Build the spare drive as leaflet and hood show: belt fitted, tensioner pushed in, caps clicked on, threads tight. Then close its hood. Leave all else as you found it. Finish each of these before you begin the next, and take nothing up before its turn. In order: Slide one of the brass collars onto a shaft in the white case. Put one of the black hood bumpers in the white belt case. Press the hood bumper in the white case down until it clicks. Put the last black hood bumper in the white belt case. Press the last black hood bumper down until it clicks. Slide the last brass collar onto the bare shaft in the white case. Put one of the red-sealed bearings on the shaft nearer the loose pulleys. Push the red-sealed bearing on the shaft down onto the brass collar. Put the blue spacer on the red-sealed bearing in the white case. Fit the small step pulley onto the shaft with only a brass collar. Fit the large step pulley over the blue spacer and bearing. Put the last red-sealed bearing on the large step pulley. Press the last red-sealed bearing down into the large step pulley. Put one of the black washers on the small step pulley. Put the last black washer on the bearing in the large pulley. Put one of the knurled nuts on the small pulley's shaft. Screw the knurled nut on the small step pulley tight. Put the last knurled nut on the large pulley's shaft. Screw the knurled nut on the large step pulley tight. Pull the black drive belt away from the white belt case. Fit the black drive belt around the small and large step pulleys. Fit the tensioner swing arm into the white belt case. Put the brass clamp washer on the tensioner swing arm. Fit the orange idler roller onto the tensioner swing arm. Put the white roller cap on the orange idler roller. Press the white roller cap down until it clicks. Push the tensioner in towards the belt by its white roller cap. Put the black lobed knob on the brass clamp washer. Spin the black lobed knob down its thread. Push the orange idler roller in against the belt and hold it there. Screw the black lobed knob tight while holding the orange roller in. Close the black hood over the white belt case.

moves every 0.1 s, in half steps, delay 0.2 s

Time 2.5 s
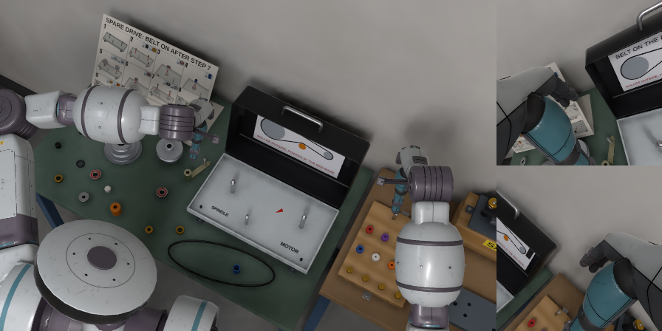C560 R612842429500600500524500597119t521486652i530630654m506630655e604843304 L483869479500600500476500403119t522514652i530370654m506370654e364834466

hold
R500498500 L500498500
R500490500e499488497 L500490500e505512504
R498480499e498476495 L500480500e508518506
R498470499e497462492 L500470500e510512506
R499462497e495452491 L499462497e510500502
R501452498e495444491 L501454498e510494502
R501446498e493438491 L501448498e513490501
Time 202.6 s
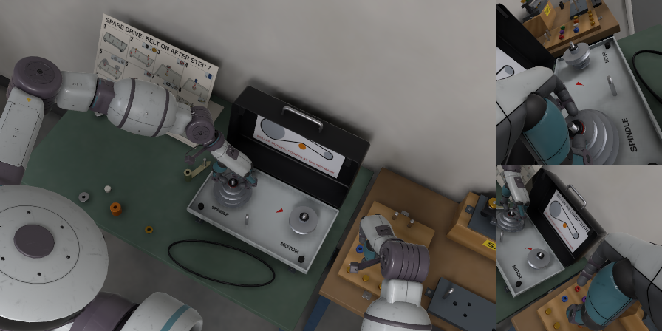C560 R589854389500600500497500600020t521530653i522586654m509555593e573843260 L508913463497599490403500523020t523470633i525414635m509447589e383811473

Lm500500501
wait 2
L500484500
L500468500
L502458501
L500466500e497476503
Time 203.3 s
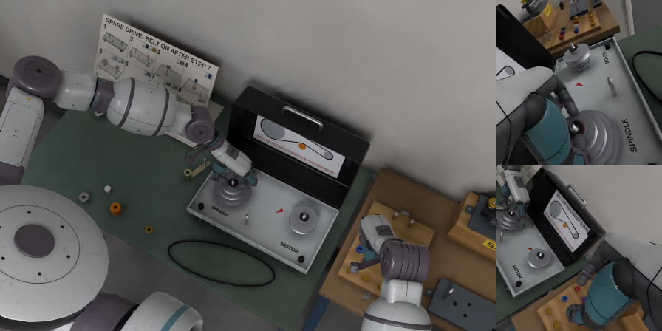C560 R589854389500600500497500600020t521530653i522586654m509555593e573843260 L508912463497599490403500523020t524470633i525414635m509446593e383811473

L500482500
hold
L500500500
hold
hold
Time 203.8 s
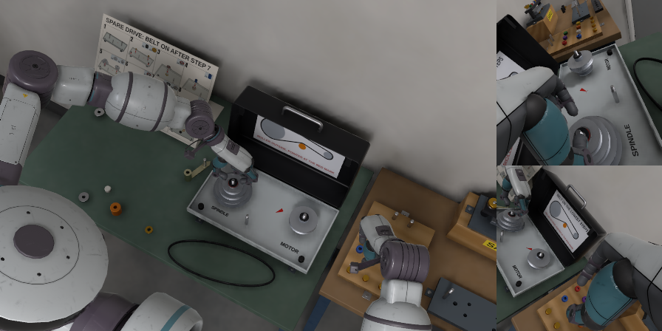C560 R589854388500600500497500600020t521530653i522586654m509555593e573842260 L508906463497599490403500523020t524470633i525414635m509446593e382806474

hold
hold
hold
L498500499
hold
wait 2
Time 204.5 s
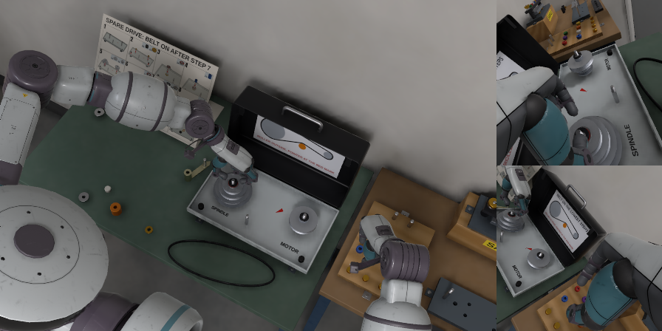C560 R589854389500600500497500600020t521530653i522586654m509555593e573843260 L508906463497599490403500523020t524470633i525414635m509446593e382806474

Lt500500501i500499502m500500501
Lt500507510i500490512m499499514
Lt500522519i501473519m498482542
Lt501533518i504463515m499455556
Lt498535508i508470505m501429543
Lt497523500i507486499m502448519
Li505496499m502468502
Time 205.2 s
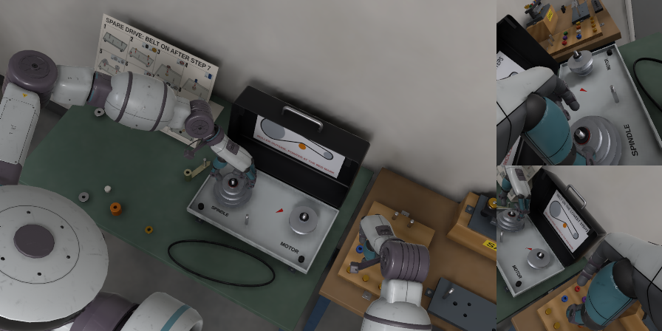C560 R589854389500600500497500600020t521530653i522586654m509555593e573843260 L508906463497599490403500523063t525491652i526385655m507430636e382806474

Lm501487499
hold
Lm500497500
hold
L493494506
